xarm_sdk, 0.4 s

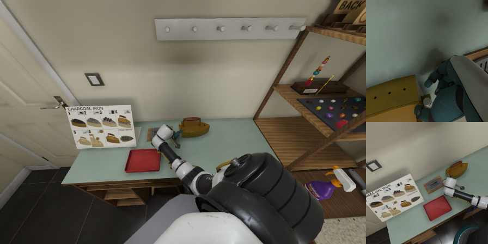R 488 -405 67, 14 -92 -37, 30 40 -86, 21, tips 15 22 124, 15 73 125, 6 43 74, -10 40 66, -21 39 60. Base. Camera 52 -57 762, 53 -46 -72, -66 -75 0
arm.set_servo_cartesian([488.3, -404.7, 66.9, -113.4, 19.6, -179.6])
arm.set_gripper_position(183)
arm.move_thumb(14.9, 22.3, 124.4)
arm.move_index(14.8, 72.6, 125.2)
arm.move_middle(5.9, 43.3, 73.5)
arm.move_ring(-9.7, 40.3, 66.1)
arm.move_little(-21.2, 38.9, 59.6)
base.move(0.0, 0.0, 0.0)

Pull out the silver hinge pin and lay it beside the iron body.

arm.set_servo_cartesian([510.8, -419.7, 67.5, -113.1, 19.3, -180.0])
arm.set_gripper_position(133)
arm.move_thumb(15.5, 23.0, 124.4)
arm.move_index(15.4, 69.9, 125.8)
arm.move_middle(6.0, 43.1, 74.1)
arm.move_ring(-9.9, 40.3, 66.2)
arm.move_little(-21.3, 39.1, 60.0)
base.move(-0.1, -0.1, 0.0)
